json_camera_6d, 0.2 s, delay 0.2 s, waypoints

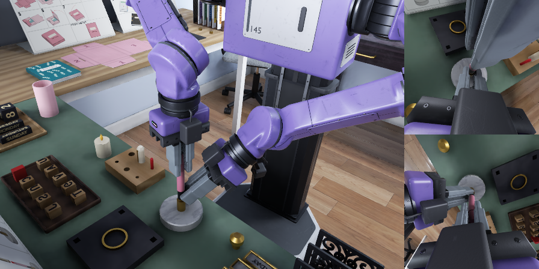R -41 59 627, -2 84 55, -82 30 -49, 14. L -28 119 671, -74 63 23, -21 -54 81, 12. Base. Camera 528, 3 -83 -55
{"right": {"position": [-0.041, 0.059, 0.627], "rotation": [0.572, 0.458, -0.681, -0.820, 0.297, -0.489], "gripper": 0.014}, "left": {"position": [-0.028, 0.119, 0.671], "rotation": [-0.635, -0.556, -0.536, -0.210, -0.543, 0.813], "gripper": 0.012}, "base": [0.000, 0.000, 0.000]}

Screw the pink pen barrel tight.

{"right": {"position": [-0.041, 0.059, 0.628], "rotation": [-0.237, 0.526, -0.817, -0.971, -0.152, 0.184], "gripper": 0.000}, "left": {"position": [-0.028, 0.120, 0.670], "rotation": [-0.633, -0.556, -0.539, -0.211, -0.546, 0.811], "gripper": 0.000}, "base": [0.000, 0.000, 0.000]}
